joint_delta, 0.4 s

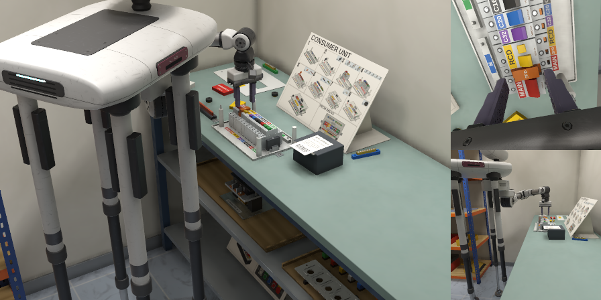R joints -50 97 77 131 77 95 39, 578 -98 111, 0 0 -100, -86 52 0, 48. Torso joints 613. Base. Camera -1208 -1036 1077, 75 43 -50, 48 -87 -3

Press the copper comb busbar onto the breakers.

R501503494498493503500500 B500500500
